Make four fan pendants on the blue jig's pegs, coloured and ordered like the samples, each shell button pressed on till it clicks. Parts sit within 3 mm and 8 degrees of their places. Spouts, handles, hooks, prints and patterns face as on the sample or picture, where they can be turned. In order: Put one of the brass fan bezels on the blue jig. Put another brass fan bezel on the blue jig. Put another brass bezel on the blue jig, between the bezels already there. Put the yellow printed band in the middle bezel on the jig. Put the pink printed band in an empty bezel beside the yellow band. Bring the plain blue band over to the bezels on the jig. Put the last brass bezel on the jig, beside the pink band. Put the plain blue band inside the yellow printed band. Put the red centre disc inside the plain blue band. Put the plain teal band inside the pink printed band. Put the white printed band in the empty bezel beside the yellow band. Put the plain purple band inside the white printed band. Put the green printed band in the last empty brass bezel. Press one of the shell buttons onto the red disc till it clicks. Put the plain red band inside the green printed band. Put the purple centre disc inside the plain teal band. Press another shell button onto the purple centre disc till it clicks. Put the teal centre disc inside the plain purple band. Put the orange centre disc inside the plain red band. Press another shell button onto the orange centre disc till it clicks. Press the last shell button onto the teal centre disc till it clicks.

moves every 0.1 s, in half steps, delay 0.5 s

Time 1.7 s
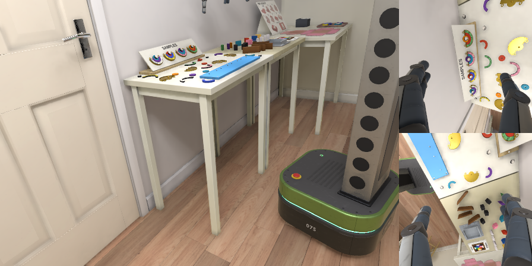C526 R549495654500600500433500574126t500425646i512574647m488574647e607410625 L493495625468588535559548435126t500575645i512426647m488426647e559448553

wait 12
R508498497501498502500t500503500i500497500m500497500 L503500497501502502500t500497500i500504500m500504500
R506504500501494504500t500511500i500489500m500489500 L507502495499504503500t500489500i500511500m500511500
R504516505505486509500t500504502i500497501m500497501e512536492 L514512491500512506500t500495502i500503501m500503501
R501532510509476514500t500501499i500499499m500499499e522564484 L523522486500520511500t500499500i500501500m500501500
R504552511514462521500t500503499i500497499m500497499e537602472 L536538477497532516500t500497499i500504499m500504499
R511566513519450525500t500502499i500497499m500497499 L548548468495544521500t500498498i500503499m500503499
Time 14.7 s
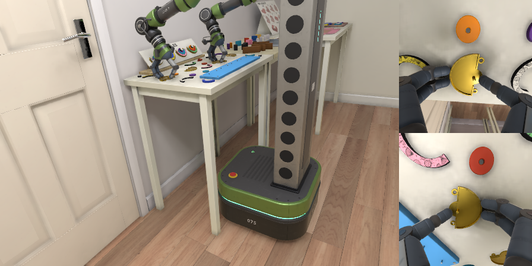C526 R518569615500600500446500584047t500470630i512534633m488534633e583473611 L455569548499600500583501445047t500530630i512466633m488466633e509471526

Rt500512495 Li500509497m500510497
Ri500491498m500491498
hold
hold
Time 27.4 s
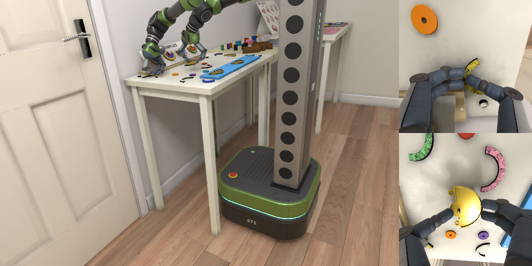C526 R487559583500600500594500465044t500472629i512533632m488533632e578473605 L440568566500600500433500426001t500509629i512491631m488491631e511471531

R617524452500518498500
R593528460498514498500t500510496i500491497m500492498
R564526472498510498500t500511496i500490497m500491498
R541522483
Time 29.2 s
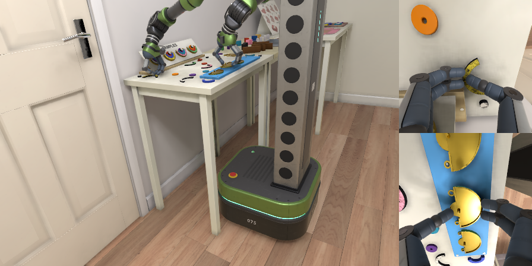C526 R527563566501600500584499445044t500472629i512533632m488533633e594473615 L440568566500600500433500426001t500509629i512491631m488491631e511470531

hold
R502504500t500509497i500493498m500494499 L502488500
R502502500t500503499i500497500m500498500 L502476498
R502494500t500499500i500501501m500501501 L506460498500504502500
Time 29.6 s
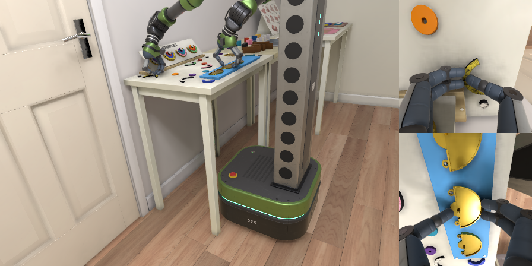C526 R527565565501600499583499445044t500472629i512533632m488533632e593473614 L440568566500600500433500426001t500509629i512491631m488491631e511470531

R502484500t500502499i500499500m500499500 L514450495500508502500
R500470502t500506498i500496499m500496499 L537448489500524502500
R496462506500498502500t500505499 L567450479500540502500
R485460519500496502500t500504498i500496498m500497498 L606460473500566502500
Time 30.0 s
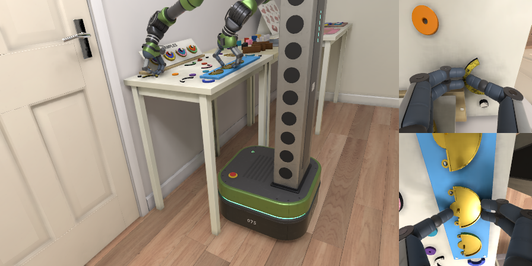C526 R527565565501600499584499445044t500471630i512533631m488533632e593473614 L440568566500600500433500426001t500509629i512491631m488491631e511470531

R472464536500494502500t500505501i500495499m500495499 L638470466500586504500
R456474557500492500500t500508502i500488500m500488500 L664482467500602506500
R439486574502490500500t500503502i500488501m500488500 L678490470500610506500
R430504587502488502500t500504501i500489500m500489500 L685496477500616506500
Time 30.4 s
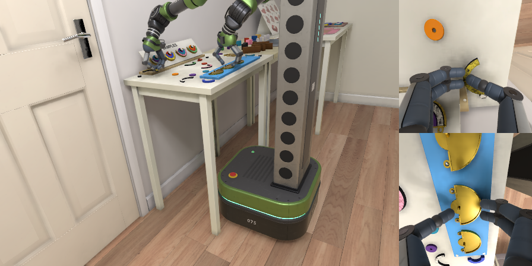C526 R527563565501600499584499445039t500475628i512531631m488531632e594473615 L443561565500600500428500431001t500509629i512491631m488491631e516472527

R426518589502488502500t500504498i500498499m500498499 L687498483500618506500
R437528578502488502500t500510496i500497498m500496498 L682502490500614506500
R448532564500490502500t500501499i500498499m500498499 L672504494498608504500
R463530547t500502499i500496499m500496499 L660508499498600504500
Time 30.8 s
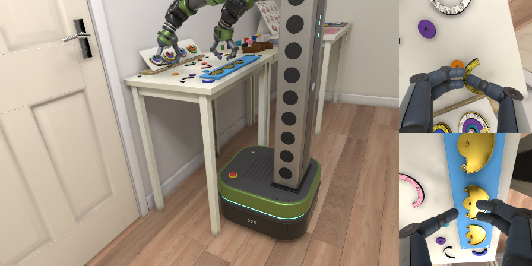C526 R522558571501600499585499448024t500481629i512522631m488523631e597473617 L464556560498600500405498469001t500509629i512491631m488491631e536473510

R476524530t500498502i500500501m500500501 L651514504498592504500
R487520517t500498502i500500501m500500501 L641518504498586504500
L627522507498578502500
L611524506496568502500
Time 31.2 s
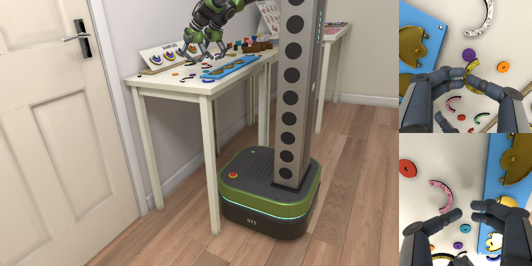C526 R511560584501600500588499453011t500488627i512516630m488516630e598473614 L492556558494600501405494530001t500509629i512491631m488491631e547466485

R500502502 L583524506498550502500
L554522504498532500500
hold
hold
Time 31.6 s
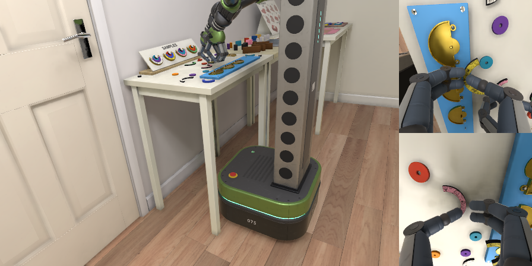C526 R507564589500600499589500455011t500486629i512514630m488514630e596473612 L515558559492600503431492572001t500509629i512491631m488491631e529461470

hold
hold
L502500500
hold
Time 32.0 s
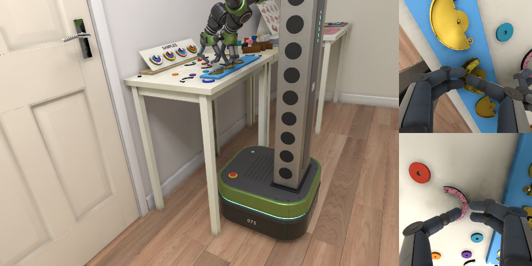C526 R507565589500600500589500455012t500485629i512514630m488514630e595473612 L527561560492600504452492587001t500509629i512491631m488491631e512462474

hold
R502506502502498500500 L504506500500500502500
R502514502 L504510500502500504500
R502518502502496500500 L504514500
R500518502 L504512500
R500514502 L504508498500500500500
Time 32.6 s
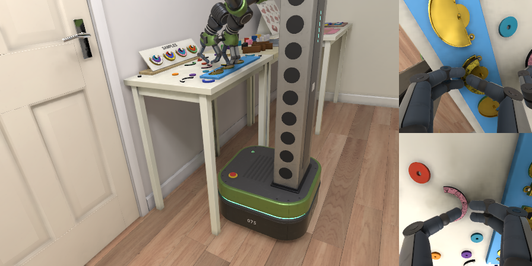C526 R507565589500600500589500455012t500485629i512514630m488514630e595473612 L528562560492600504453493588001t500509629i512491631m488491631e511462475

R502512502t500504500i500496500m500496500 L506506498498500498500
Rt500505500m500495500 L506504498496500494500
Rt500505500i500495500 L504504498493500492500
Rt500505500i500495500m500495500 L502502500493500490500
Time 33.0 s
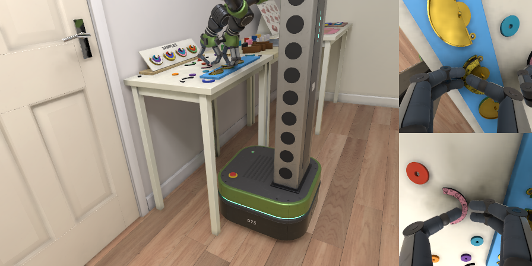C526 R507567589500600500590500456012t500485629i512514630m488514630e595473612 L528563560491599505454491588001t500509629i512491631m488491631e510462476

R502500500t500503500i500495500m500498500 L500502500493500490500
Rt500502498i500499499m500499499 L500502500495500492500
Rt500503497i500498498m500498498
Rt500505497i500497497m500496498 L502500500
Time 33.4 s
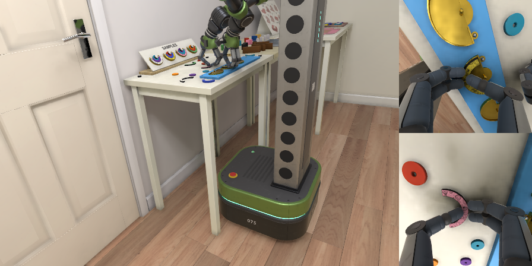C526 R507568590500600501590500457005t500489629i512511630m488511630e594473611 L529564559493600504453493588001t500510629i512491631m488491631e510463477

Ri500496498
hold
hold
Rt500505497i500495497m500495497
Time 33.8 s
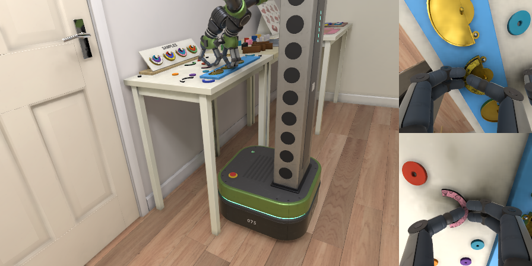C526 R507568590500600501590500457002t500490629i512510631m488510631e594473611 L529565559497600500453498588001t500510629i512491631m488492631e515463475

hold
Rt500506497i500494497m500494497
hold
Rt500507496i500493497m500493497
hold
Rt500509495i500493496m500492496
R502496500 Lt500493496i500505497m500505497
R502486500t500510494i500492495m500491495 Lt500499500i500501500m500501500
R502470500 L502496500t500501500i500499500m500499500
R506456500 L502490500t500503500i500497500m500497500
R518448497500502502500 L500480500t500501500i500499500m500499500
R540448495502504502500 L500470498500496500500t500505500i500495500m500495500
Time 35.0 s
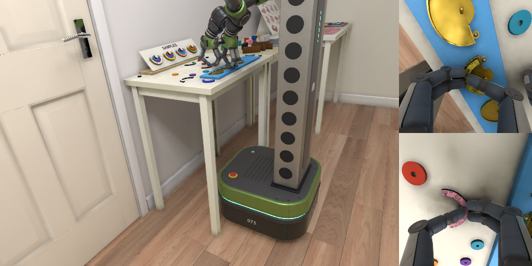C526 R507568590500600501590500457002t500491629i512510631m488510631e594473611 L529565559498600500453499588001t500510629i512491631m488492631e515463475

R570456491502506504500 L496464494500486500500t500503500
R601470487504510506500 L489464487500466500500t500503500i500496499
R627486483505512508500 L480468477500442500500
R643500482505514508500 L470476466502414500500
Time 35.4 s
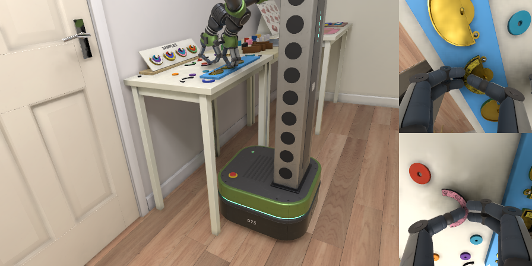C526 R508564590500600501590500457002t500491629i512510631m488510631e596473612 L529564559498600500453499588004t500512629i512490631m488490631e515463475

R639512484505514508500 L461482457502390500500m500500499
R622522490502514506500 L454490449502374500500
R594526492502510506500 L450494447502364502500
R564524496 L448498445502360502500
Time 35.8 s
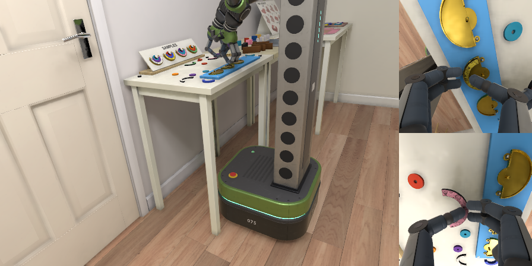C526 R518558588498600502589503454002t500491629i512510631m488510631e604472617 L528559558498600500445499583011t500515629i512486631m488486631e514461472

R538518495500504502500 L448500443500358502500
L450500441500356500500
L450500441500356500500
L450498441500358500500
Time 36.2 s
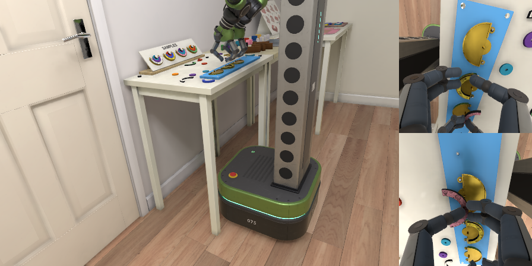C526 R539559586494600505585508447002t500491629i512510631m488510631e609469631 L522556551499600500408499540012t500515629i512485630m488486630e514461471

L450500441500358500500
L450500443500358500500
L450500443500358500500
L450498441500356500500
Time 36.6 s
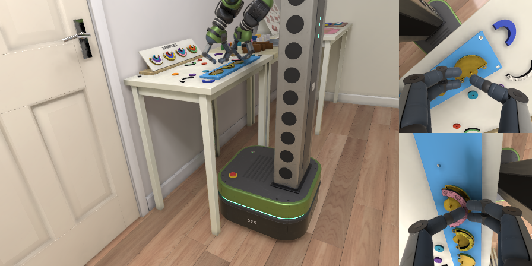C526 R545562585492600505583509446002t500491629i512510631m488510631e606468636 L514556542499600501406499465012t500515629i512485630m488486630e525462471

L450498441500356500500
L450500441502356502500
L450500439502356502500
R500500500 L450500439502356502500
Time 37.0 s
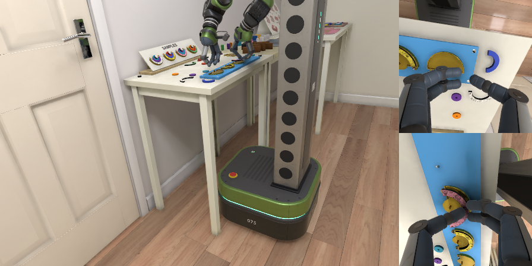C526 R546562585492600505583509445002t500491629i512510631m488510631e606468636 L506556533499600501457500409012t500515629i512485630m488486630e545464477

L456500441502356502500
L471504450502356502500
L492510466502358500500
L516518495502362500500
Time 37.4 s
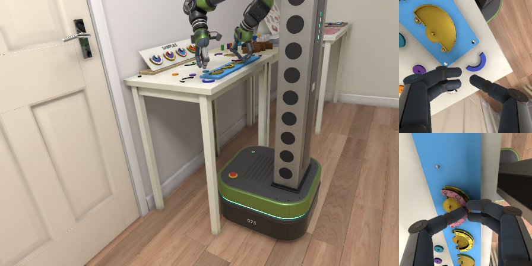C526 R546562585493600505583509445002t500491629i512510631m488510631e606468636 L498556525498600501533502406012t500515629i512485630m488486630e558466494

L533526516504372498500
L538532527504390496500
L534534526502414494500
L525532518502442494500
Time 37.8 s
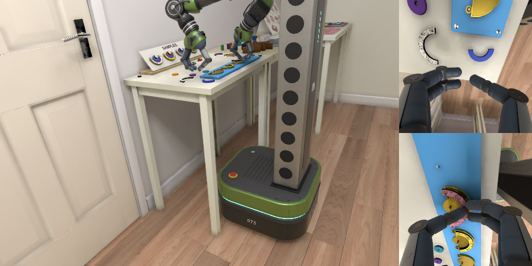C526 R545562585493600505583509445002t500491629i512510631m488510631e606468636 L491556516496600501590504456012t500515629i512485630m488486630e558469511

L513524511500466496500
L506516506
hold
hold
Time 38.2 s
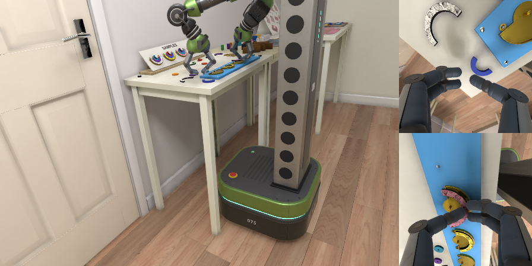C526 R545562585493600505583509445002t500491629i512510631m488510631e606468636 L496561518497600500598503522012t500515629i512485630m488486630e558469517

hold
hold
R500506498502502502500 L500506498
R500510496 L500512498502500498500
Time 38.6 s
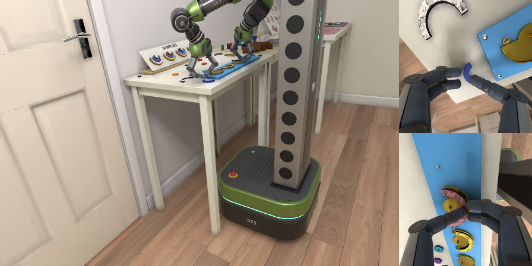C526 R545562585493600505583509445002t500491629i512510631m488510631e606468636 L498564520499600500591501541012t500515629i512485630m488486630e558469518

R500512496 L500516498
R500510498 L500516498
R502508498 L502514500
R504506496498500498500 L500510500t500496500i500504500m500504500
R504504496496500494500 Lt500495500i500505500m500505500
R502502498493500492500 Lt500495500i500505500
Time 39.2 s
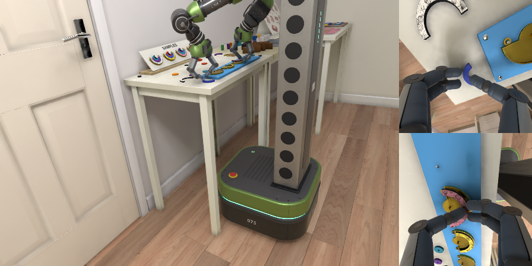C526 R545563585492600506583510445002t500491629i512510631m488510631e606468635 L498565520500600500591500541012t500515629i512485630m488486630e558469518

R500502500493500490500 Lt500495500i500505500m500505500
R500502500493500490500 Lt500495500i500505500m500505500
R500502500495500492500 Lt500499500i500501500m500501500
Lt500497498i500503498m500503498
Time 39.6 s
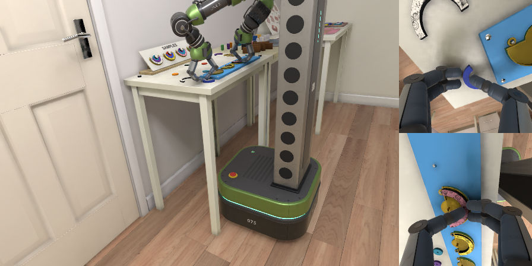C526 R546564584492599506583510445002t500491629i512510631m488510631e605469635 L498568520500600501591499541011t500515629i512486630m488487630e556470519

Lt500496497i500503497m500503497
Lt500494497i500505497m500505497
Lt500494497
Lt500493496i500506497m500506497
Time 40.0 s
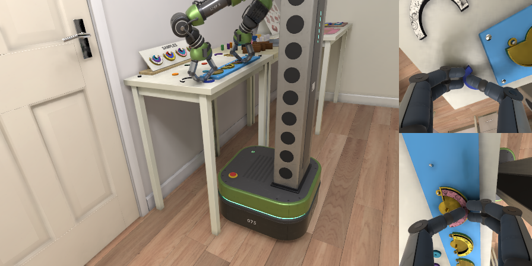C526 R546565584497600503583504445002t500491629i512510631m488510631e607469634 L498568520500600501591499541001t500509630i512491631m488491631e556470519

Rt500508495i500494497m500493496
Rt500503499i500498499m500498499 L500490498
R500500500t500499500i500501500m500501500 L500476498500500502500t500492495i500507496m500507496
R502492500t500498500i500502500m500502500 L500462498500502502500
R502484500t500499500i500501500m500501500 L498452496500510504500t500491494i500508495m500508495
R502472502500504500500t500496500i500503500m500503500 L489450489500530504500
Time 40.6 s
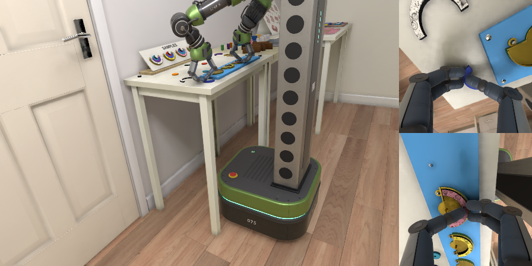C526 R546565584499600502583502444002t500491629i512510631m488510631e607469633 L498568520500600501591499541001t500509629i512491631m488491631e556470519

R500466506500510500500t500488501i500511500m500511500 L479454479498556506500
R499464514500528500500t500482500i500516499m500517499 L464464468498588506500t500489493i500509495m500509495
R498466524500548500500t500478504i500521503m500521503 L453474461496614504500
R497472538500578500500i500515503 L443484454496634504500
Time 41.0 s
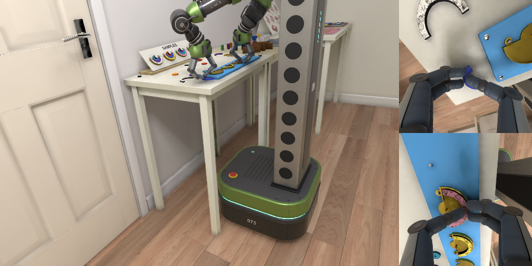C526 R546564584499600502583502444004t500490629i512511631m488511631e607469634 L498564520500600501591500541001t500509629i512491631m488491631e558469519

R493480551498602502500 L443492456494646502500
R494488561498622502500m500503501 L459496481494650500500
R495494569500632502500 L481498511494652500500
R495496571500636502500 L509498539494652500500
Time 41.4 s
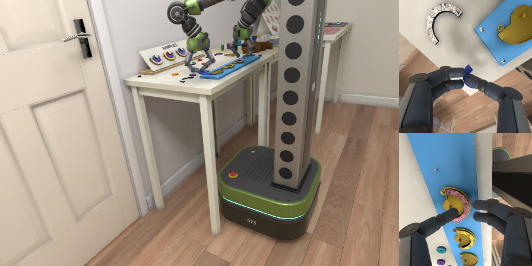C526 R546559585499600502578502438029t500476630i512523631m488523631e609468635 L494558516496600501599504510001t500509630i512491631m488491631e559469518

R495498571500638502500 L532498556496650502500
R495498573498640502500 L546498563496648502500
R495498571498640504500 L553498565496646504500
R495498571498640506500 L553500565496644504500
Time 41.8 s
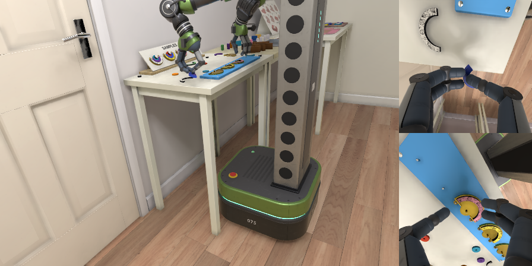C526 R545556593499600501535501406053t500464633i512534634m488535634e611468631 L486556511496600502579505438001t500509630i512491631m488491631e555470515

R495500571498640506500 L553500565498642506500
R493500573498640506500 L555500564498640506500
R493500573496640506500 L555500564498638506500
R495500573497640508500 L557500564498638506500
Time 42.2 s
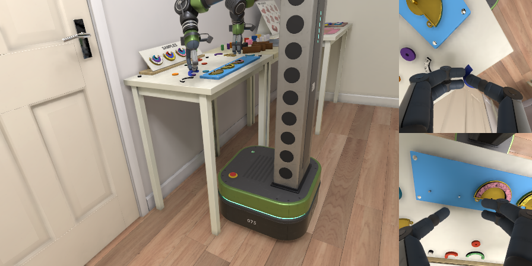C526 R544556604498600500462499408053t500464633i512534634m488535634e612470621 L490556520497600502509502400001t500509630i512491631m488491631e561467503

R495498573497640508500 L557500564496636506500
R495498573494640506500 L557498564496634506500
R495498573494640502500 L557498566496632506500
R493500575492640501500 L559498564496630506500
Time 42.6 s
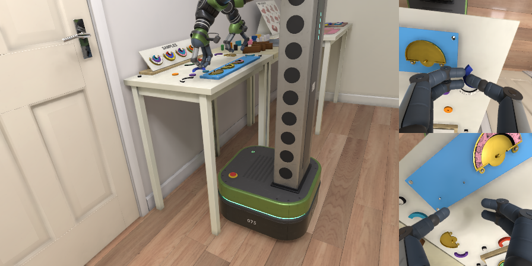C526 R543556615495600501409496459053t500464633i512534634m488535634e611471611 L498556530496600502438499422001t500509630i512491631m488491631e557462482

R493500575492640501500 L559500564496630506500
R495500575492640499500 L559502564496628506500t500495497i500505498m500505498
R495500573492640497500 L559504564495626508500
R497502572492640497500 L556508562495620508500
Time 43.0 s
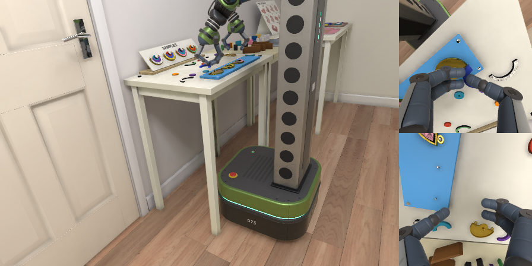C526 R542556626493600503406492533053t500464633i512534634m488535634e607472604 L506556540495600503401495484001t500510630i512491631m488491631e537459467

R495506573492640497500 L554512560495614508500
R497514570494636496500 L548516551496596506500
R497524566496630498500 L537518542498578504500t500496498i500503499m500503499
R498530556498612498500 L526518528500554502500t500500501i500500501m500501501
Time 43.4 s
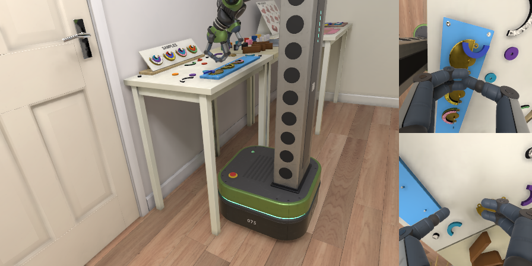C526 R540556638495600504455495589053t500464633i512534634m488535634e600473601 L515556550494600504415493551000t500503626i512496628m488496628e520458465

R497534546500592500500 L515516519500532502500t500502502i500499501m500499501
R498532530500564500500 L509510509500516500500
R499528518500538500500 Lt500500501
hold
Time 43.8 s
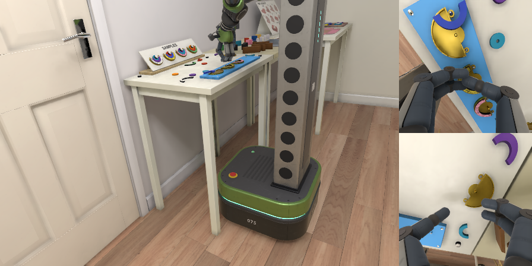C526 R539557649499600501527499596053t500464633i512534634m488535634e595473601 L523558559492600505459492591000t500503626i512497628m488497628e518459468

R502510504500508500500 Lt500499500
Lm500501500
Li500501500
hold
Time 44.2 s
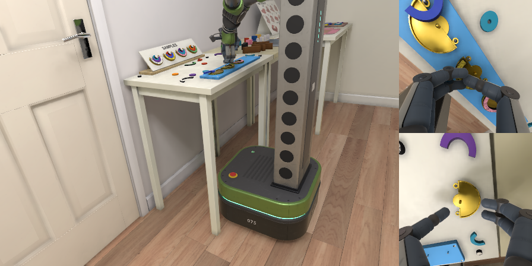C526 R539563656501600500569500572053t500464633i512534634m488535634e594473602 L525560562492600506476492597000t500505628i512495630m488495630e520461470

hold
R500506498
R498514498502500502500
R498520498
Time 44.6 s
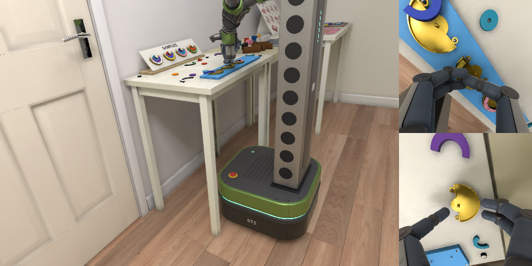C526 R539564657501600500573500568053t500464633i512534634m488535634e593473602 L526561562493600506477493597000t500504628i512495630m488495630e521461470

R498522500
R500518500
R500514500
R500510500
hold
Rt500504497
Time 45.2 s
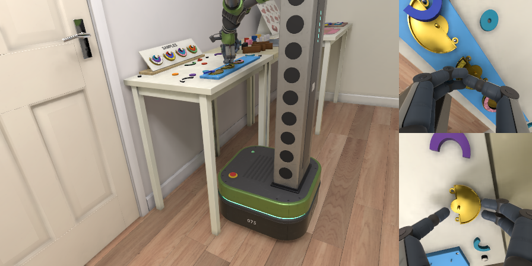C526 R539566657500600501573500568053t500464633i512534634m488535634e593473603 L526561562493600506477493597000t500504628i512495630m488495630e521461470

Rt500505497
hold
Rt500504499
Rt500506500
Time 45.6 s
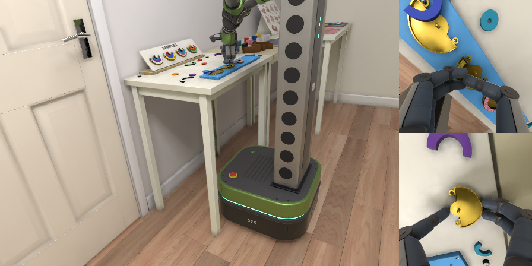C526 R538568657500600501573500568053t500464633i512535634m488535634e593473604 L526561562493600506477493597000t500504628i512495630m488495630e521461470

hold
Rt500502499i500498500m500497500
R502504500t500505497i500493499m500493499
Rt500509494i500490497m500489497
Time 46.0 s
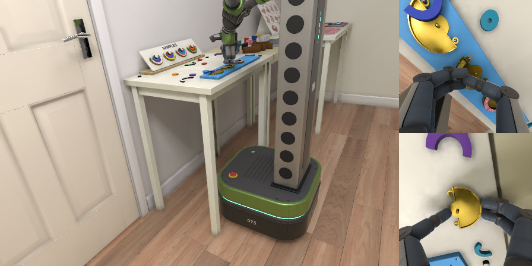C526 R539569657500600501573499568049t500469630i512534633m488534633e592473604 L526561562493600506477493597000t500504628i512495630m488495630e521461470

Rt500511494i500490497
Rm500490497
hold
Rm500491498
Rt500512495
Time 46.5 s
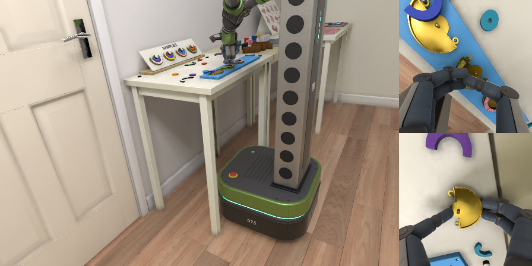C526 R539569657500600501573499568045t500471630i512534633m488534633e593473604 L526561562493600506477493597000t500504628i512495630m488495630e521461470

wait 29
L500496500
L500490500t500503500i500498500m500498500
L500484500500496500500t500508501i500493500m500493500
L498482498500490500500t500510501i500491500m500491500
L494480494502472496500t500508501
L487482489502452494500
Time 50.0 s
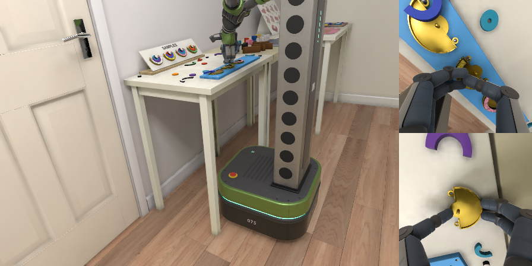C526 R538569657500600501573499568045t500471629i512533632m488533632e592473604 L526561562493600506477493597000t500504628i512495630m488495630e521461470

L479486483501422490500
L472490478501398488500
L466494476501378486500
L462496473499366486500
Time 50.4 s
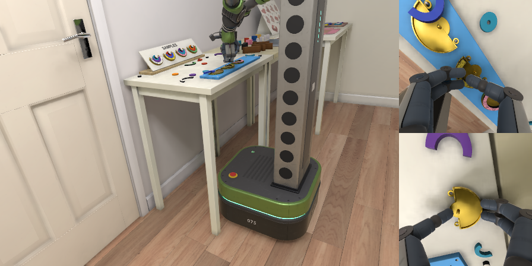C526 R538569657500600501573499568045t500471629i512533632m488533632e592473604 L525559562493600506475493597004t500511629i512490630m488490630e521460469

L460496473497360486500
L460498471493358486500
L462498471491358489500
L462500469489358489500
